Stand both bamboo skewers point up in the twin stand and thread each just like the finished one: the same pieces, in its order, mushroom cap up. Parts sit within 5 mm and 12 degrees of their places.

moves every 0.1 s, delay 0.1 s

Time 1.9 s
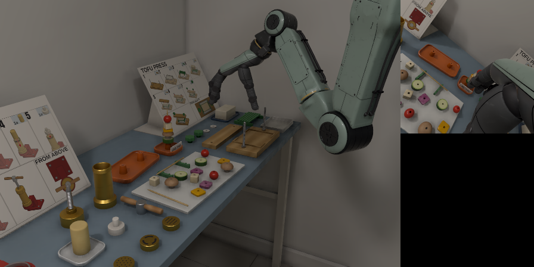C521 R524586535500600500411500546115t519487648i527625649m505626650r484626645e583582466

hold
Rm500498500
Ri497500500m500477498r500488501
Ri495500500m501448482r500451492
Ri493500499m502436455r502430465
Rm502455450r503442438
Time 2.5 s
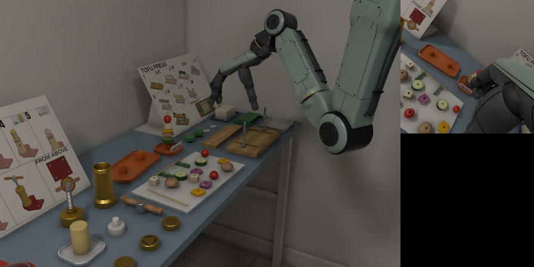C521 R524586535500600500411500546091t519487648i522623649m506571629r483575635e583582466

Rm502481465r503474446
Rm501496487r501495471
Rm500499492
Ri500501500
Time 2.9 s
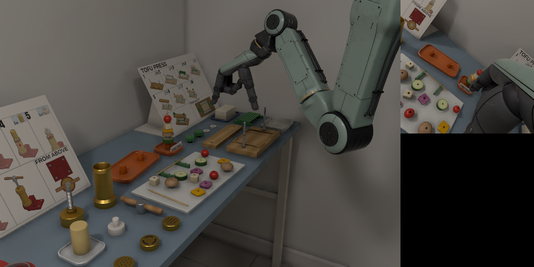C521 R524586535500600500411500546080t520487647i520621650m508553595r486548581e583582466

R495505499t500503501i500497500r500500499
R486512499500501500500t500507501i500493500
R479517498499502501500t500510501i500491500
R475520497499503501500t500511500i500491500
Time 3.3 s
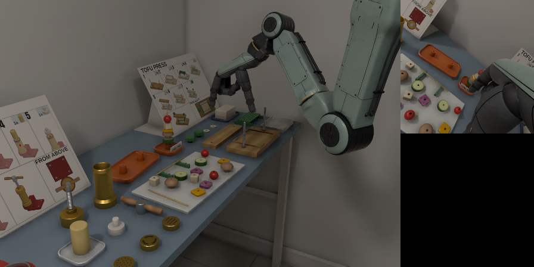C521 R520589535500600500412500547072t520492649i520615650m507552590r487548580e583583465

R471524497499503501500t500510500i500490500
R466528497499503502500t500510500i500490498
R463531496499503502500t500510500i500489492
R462531496499504502500t500510495i501490486
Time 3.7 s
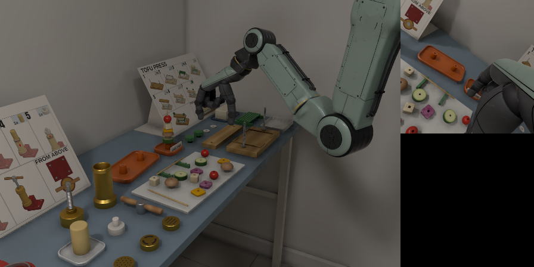C521 R506601534499600497414500551052t520505649i520601649m507552590r487548580e581583464

R461531496500504502500t501511488i502491484
R461531496500504503500t501510484i502492489
R462531496499504503500t501507486i501491495
R464531496499504502500t501507491i501490499
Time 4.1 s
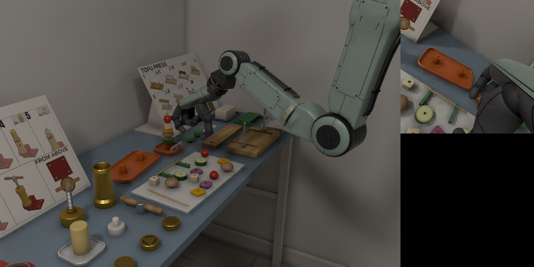C521 R489615532497600495417500556031t521520635i522588631m507552590r487548580e577582465

R467527497500503502500t501508496i501490500
R472522498500502502500t501510499i501495500
R477518498500502502500i501494500
R481516498500502502500t500506500
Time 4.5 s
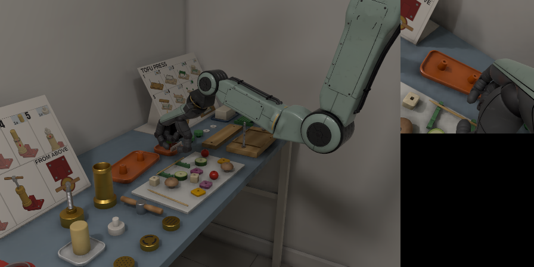C521 R475626531495600494420500559016t522530629i523578631m507552590r487548580e571581467

R488511499500502502500t500507499
Rt500499499i500497499
Rt500504497i501491496m500500497r500500497
Rt500499500i500499500m501500500r500501500
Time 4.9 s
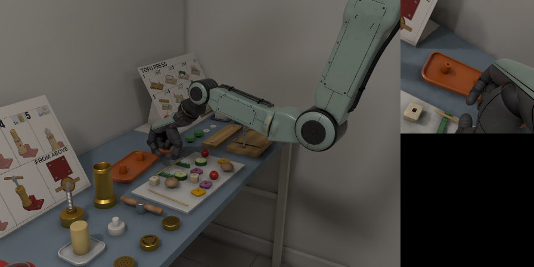C521 R471630530494600494421498561008t522535628i524572630m507552589r487548579e570581468

Rt500503501m500500501r500500501
R499506499t500500501i500502501m500500501
R499514497t501506498i501495497m500500497r500500498
R500519497500499500500t500502500i500501500m500501500r500499500
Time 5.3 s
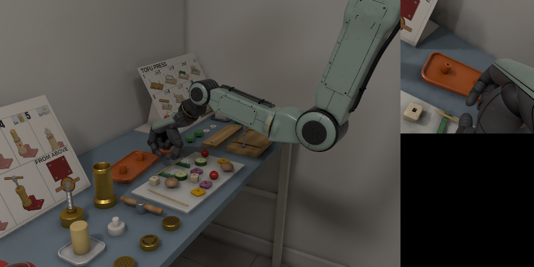C521 R471632530493600494421498561005t522537629i524572630m508552589r487548580e570581467

R500519498i499503501m500500501r500500501
R500515499
R500512499
R500508500
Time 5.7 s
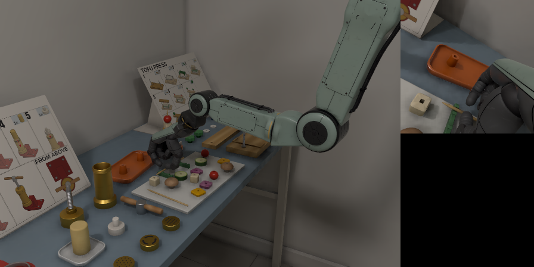C521 R471639529493600494420498560004t523539629i524573630m508552589r487548580e571581467

R500503500
hold
hold
Rt500502500i500498500
Rt500505500i501495500
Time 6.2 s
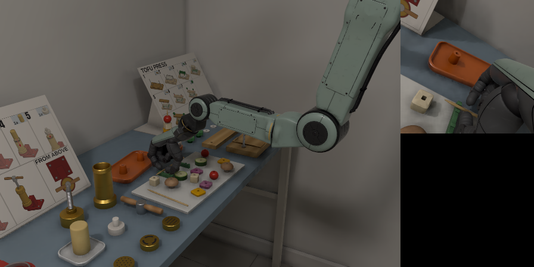C521 R471641529493600494420498560004t523539629i524573631m508552589r487548580e571581467

hold
Rt500504500i501495500
Rt499503500i500495500
Rt500503500i500495500
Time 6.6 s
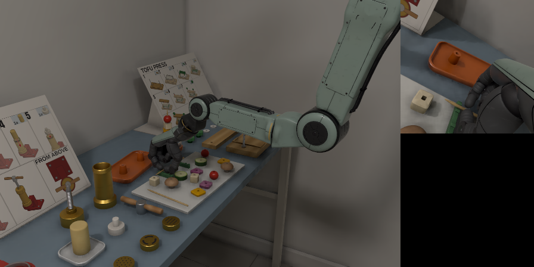C521 R471641529493600494420498560000t522545629i525567631m508552589r487548580e571581467

Rt500504500i500496500
Rt500500499i500499500
Rt500501498i500498498m500500499r500500498
Rt501502498i501497498m500500496r500500496
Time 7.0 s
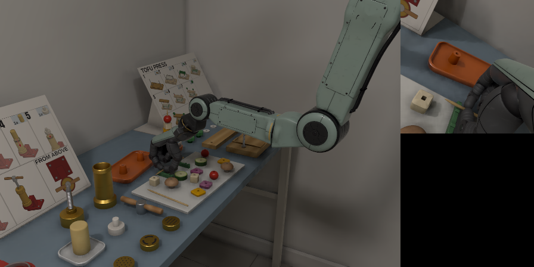C521 R471641529493600494420498560000t522546628i525564630m508552589r487549579e571581467

Rt501503499i501496498
Rm500500496r500500496
Rm500500496r500500497
Rt500503499m500500496r500500497
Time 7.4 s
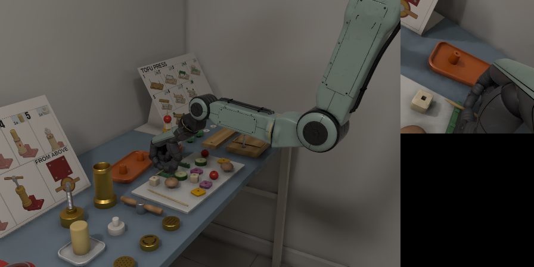C521 R471641529493600494420498560000t523546628i525564630m508552584r487549575e571581467

Rm500500496r500501497
R500499500m500500496r500501497
R500496500i500498499m500501497
R500492500t500502500m500501499r500501499
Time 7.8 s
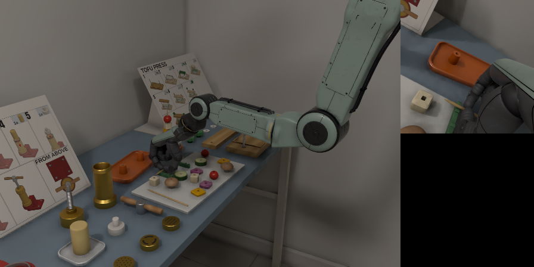C521 R471639529493600494420498560000t522547628i525564631m508553579r487550571e571581467

R500488500499500501500m500500501
R500485501497500502500m500500502
R499483502492502505500r500500501
R498483502488503508500t500501499
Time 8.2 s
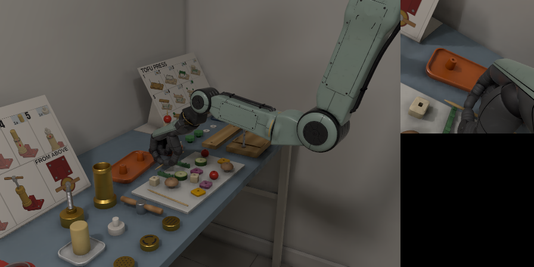C521 R470633529489599488421498561000t522547629i525564631m508553580r487550571e571581468

R497484503486504510500m500500501
R494484503486504511500
R492486503486504511500m500500501r500500501
R491488503487504510500m500500501
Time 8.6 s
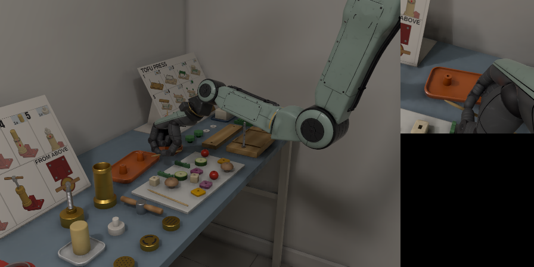C521 R467626530472591469425500566000t522546628i525564631m508553581r487550572e571580471

R490489503487504510500
R489489503487504511500
R488490503487505512500
R488490502487505512500
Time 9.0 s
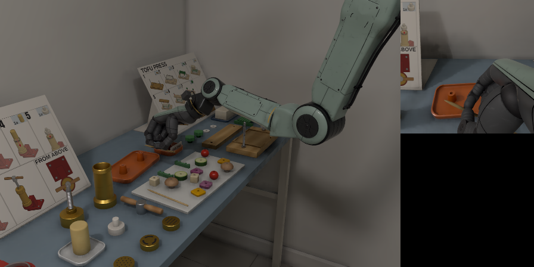C521 R461621530456577455430501571000t522546628i525564631m508553581r487550572e570579475

R488491502488505512500
R487492501488505512500
R487492501488504512500
R487492501489505512500
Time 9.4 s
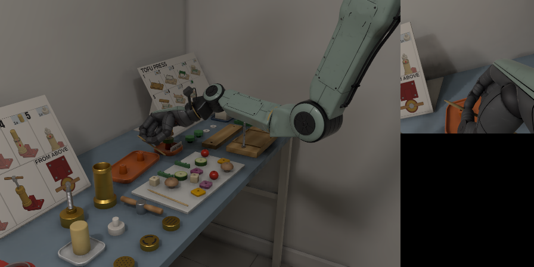C521 R455616530440558445434503575000t522546628i525564631m508553581r487550572e568578477

R487493501489505513500
R486494500489505513500
R486494500489505513500
R485495500489505513500
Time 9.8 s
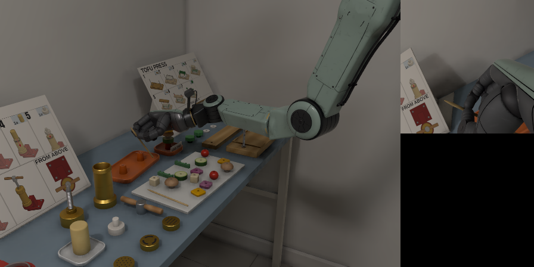C521 R448612531426535442439503579000t522546628i525564631m508553582r487550572e567578478

R485495499489506513500
R485496499490506513500
R485496499490505513500
R485496498490505513500
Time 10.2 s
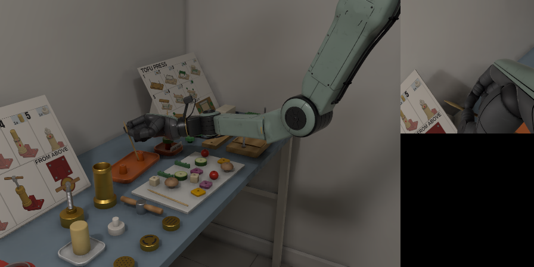C521 R441609530417510445445505583000t522546628i525564631m508553582r487550572e562576480

R485498498491505512500
R487498498493504510500
R493499500496503506500
R498500500
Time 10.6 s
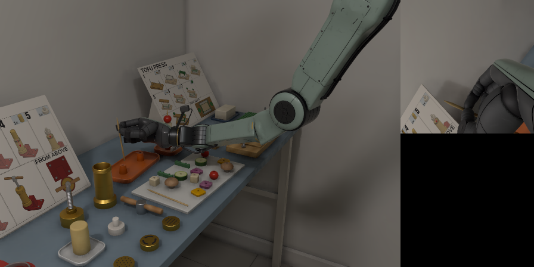C521 R435608530414492450449506586000t522546628i525564631m508553582r487550572e556573483

R500499500
hold
hold
R497504498
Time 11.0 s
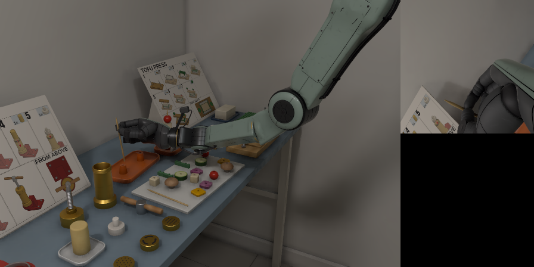C521 R435608530414492450449506586000t522546628i525564631m508553582r487550572e556573483

R495507496
R496506497
R499505499
R501505500
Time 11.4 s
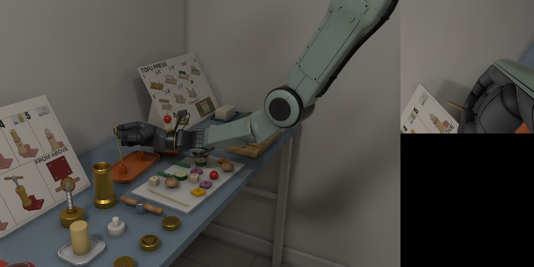C521 R434610529414492450449506586000t522546628i525564631m508553582r487550572e554572484

R501505500
R500504500
hold
hold
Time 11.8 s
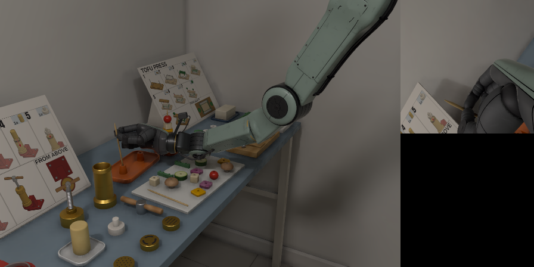C521 R434612529414492450449506586000t522546628i525564631m508553582r487550572e552571485

R500500500
R501500501
R504503502501500499500
R506506503502500498500
R506509503502500497500
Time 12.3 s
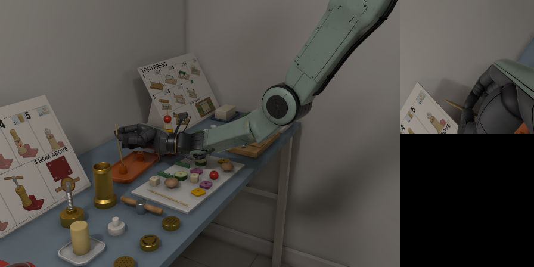C521 R435613530414494450449505586000t522546628i525564631m508553582r487550572e553571485

R503510502502500497500
R501510501502500497500
R500507500
R500505500501500499500
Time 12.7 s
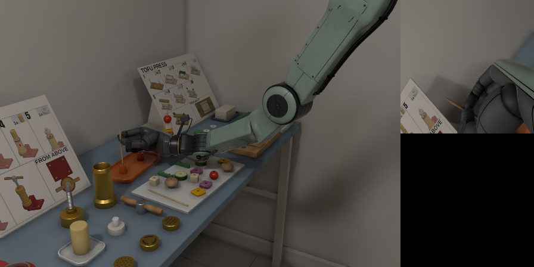C521 R436617530414499450450505586000t522546628i525564631m508553582r487550572e553570487

hold
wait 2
Rt500501500
Ri500499500
Rt500499500i500501500
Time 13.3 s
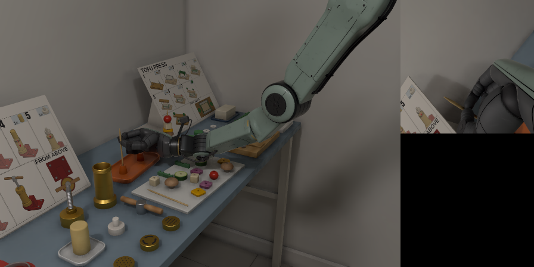C521 R436618531414500450450505586000t523546629i525564631m508553582r487550572e552570487

hold
Rt500499500i500501500
Rt500496500i499505500m500500502r500499502
Rt500493500i499508500m500500503r500499505
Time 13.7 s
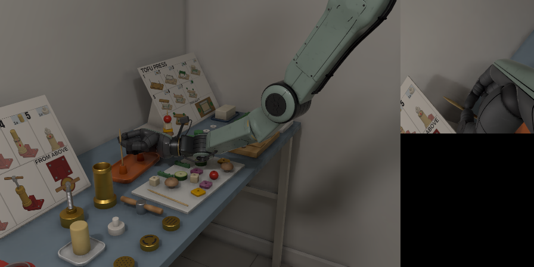C521 R436618530414500450450505586000t523545629i525565631m508553582r487550573e552570487

Ri499508500m500501504r500499505
Rm500500503r500499504
Rt500499500m500500503
Rr500500502
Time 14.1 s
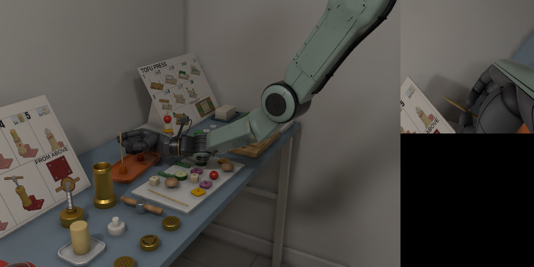C521 R436618530414500450450505586006t522538628i524574631m508553587r487548579e552570487

Rm500500502r500500501
Rm500500502
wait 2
R508498505501497498500t500501500
R516497510502494496500
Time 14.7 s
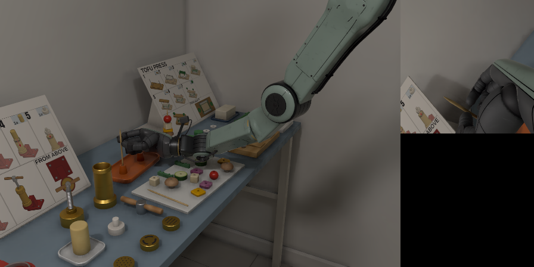C521 R438618531415501448448505585006t522539628i524574631m508553589r487548580e554571487

R518497510504491495500
R515497507506487493500
R513498504508485492500
R513499501508485492500
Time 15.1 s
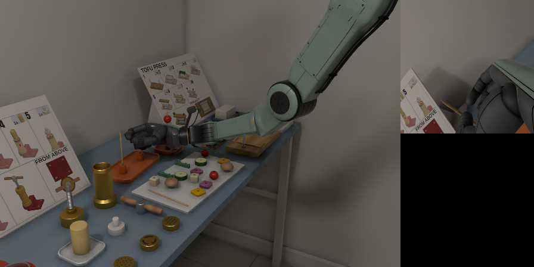C521 R445617534426514435434504575005t522539628i524574631m508553589r487548579e556570492

R513499498508486492500
R513499496509486492500
R512499494509485493500
R511500494509485494500
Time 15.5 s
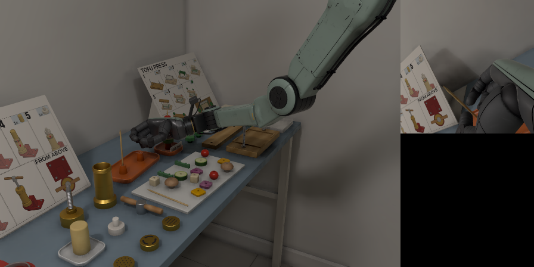C521 R452618531444531423420504560005t522539628i524574631m508553589r487548579e557568496

R509501492510485495500
R509500490510485495500
R509500490510485495500
R509501489511485496500
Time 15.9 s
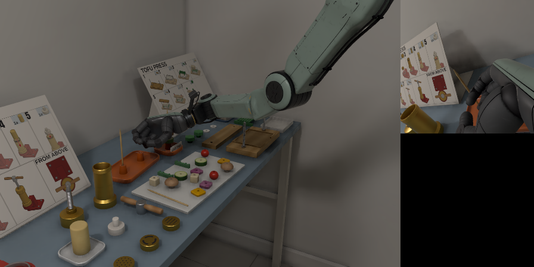C521 R457619527464547419409503542005t522539628i524574631m508553589r487548579e555565499

R508501488511485497500
R507501488510485497500
R507502488510485497500
R507502487511485498500
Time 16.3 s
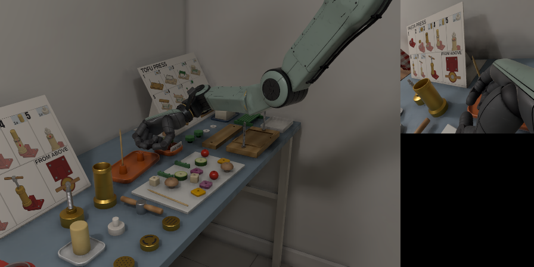C521 R461621522485561422402502521005t522539628i524574631m508553589r487548579e552564500

R507502486511485499500
R507503485511486500500
R506503485511486500500
R506503484511485500500
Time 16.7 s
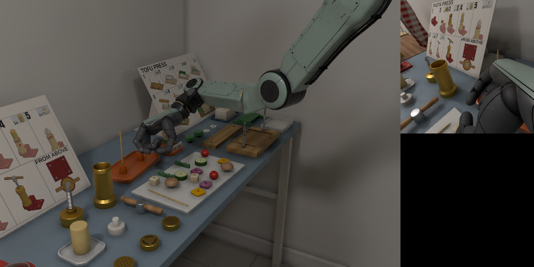C521 R465623515503575434400501496005t522539628i524574631m508553589r487548579e551565496

R505503485511485501500
R505504484510486502500
R506504483510486503500
R506504483510486503500
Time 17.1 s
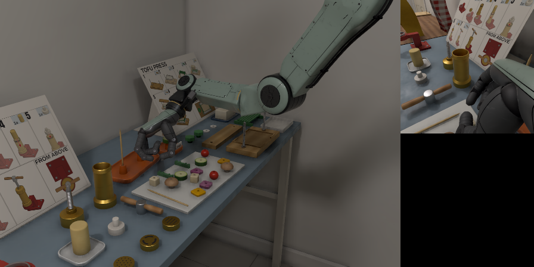C521 R468625509513585450403500475005t522539628i524574631m508553589r487548579e551568491

R506504484510486503500
R505504483510485504500
R506505483510485505500
R506506483509486505500
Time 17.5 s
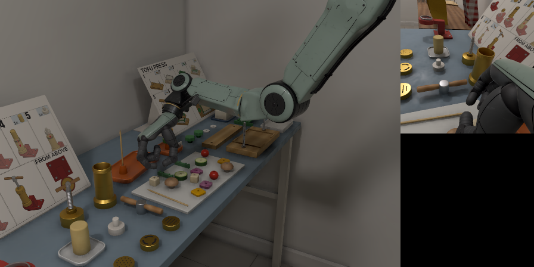C521 R471627503517592465410500456005t522539628i524574631m508553589r487548579e552571485

R506505483508486506500
R507505483508486506500
R507506483508486507500
R506506484508486507500
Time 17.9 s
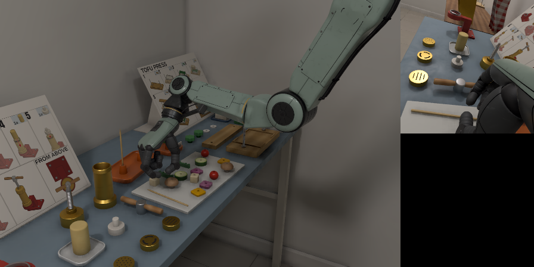C521 R474630496513597481422498438005t522539628i524574631m508553589r487548579e556574478

R506506483508486507500
R506506484507487507500
R504504490504492505500
hold
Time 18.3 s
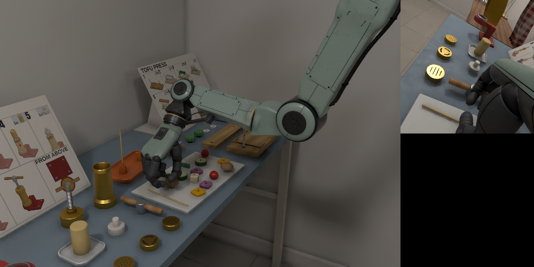C521 R476632490505600494434499425005t522539628i524574631m508553589r487548579e560577473

hold
hold
R500510501
R500519501
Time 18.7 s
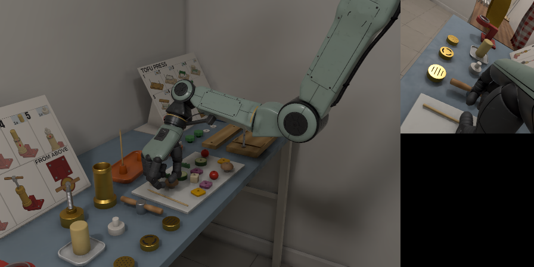C521 R476635491505600493435498424005t522539628i524574631m508553589r487548579e560577473

R500521501500499500500
R500518501
R500515501
R501511500
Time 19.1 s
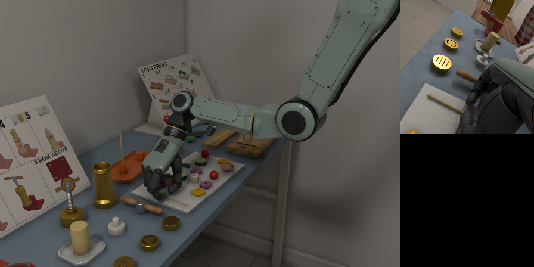C521 R476642491506600493435498424005t522539628i524574631m508553589r487548579e559577474

R501506499
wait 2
R500501500
R500499500
hold
